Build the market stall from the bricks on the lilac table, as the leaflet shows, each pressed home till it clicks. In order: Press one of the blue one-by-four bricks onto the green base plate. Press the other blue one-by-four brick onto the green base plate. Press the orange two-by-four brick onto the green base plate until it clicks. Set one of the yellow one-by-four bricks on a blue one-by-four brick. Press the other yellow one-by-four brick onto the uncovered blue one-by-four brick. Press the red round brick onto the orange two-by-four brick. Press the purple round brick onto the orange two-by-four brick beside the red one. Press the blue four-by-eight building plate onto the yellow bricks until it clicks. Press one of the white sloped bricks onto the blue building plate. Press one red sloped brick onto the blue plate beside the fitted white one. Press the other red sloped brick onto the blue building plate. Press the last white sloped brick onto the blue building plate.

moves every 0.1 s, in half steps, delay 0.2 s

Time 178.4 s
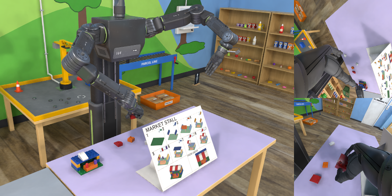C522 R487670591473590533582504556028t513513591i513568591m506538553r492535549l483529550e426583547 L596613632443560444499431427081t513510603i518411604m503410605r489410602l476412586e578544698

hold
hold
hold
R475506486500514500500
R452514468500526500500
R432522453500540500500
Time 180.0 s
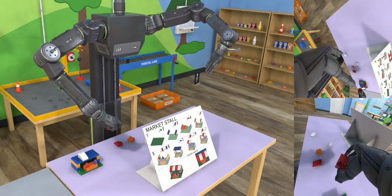C522 R459679571497590543600504499028t513513591i513568591m506538553r492535549l483529550e391581557 L596611632443560444499431427081t513510603i518411604m503410605r489410602l476412586e579541697

R428526451497542500500e450514541
R432526453497540500500e453518544
R430524454498540501500e451526552
R427524454498542501500e454528556
R422526453498546501500e455530560
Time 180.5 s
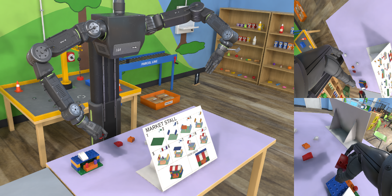C522 R444684560511591541594504467028t513513591i513568591m506538553r492535549l483529550e380583565 L595611632443560444499431427081t513510603i518411604m503410605r489410602l476412586e579541697

R416530449498548501500e460534561
R415538448498550501500e468546562
R420546451500548500500e480558561
R439558463499536498500e496572560
R459566478499524498500e512580551
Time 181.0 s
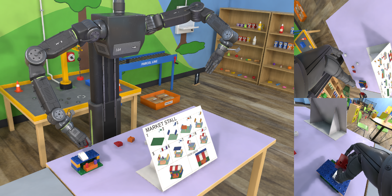C522 R429690549522591536580504440028t513513591i513568591m506538553r492535549l483529550e372590577 L595611632443560444499431427081t513510603i518411604m503410605r489410602l476412586e579541697

R481568491e525580541
R494560499498506501500e529570531
R502540503e524546520
R502522503e514524509
R501508504e505510504
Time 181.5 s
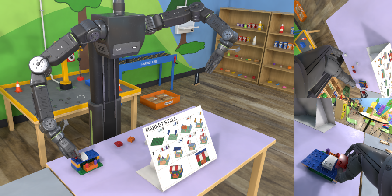C522 R420703544529591531568503427028t513513591i513568591m506538553r492535549l483529550e373605587 L595611632443560444499431427081t513510603i518411604m503410605r489410602l476412586e579541697

hold
hold
hold
R502502506495498504500
R504504509490498507500
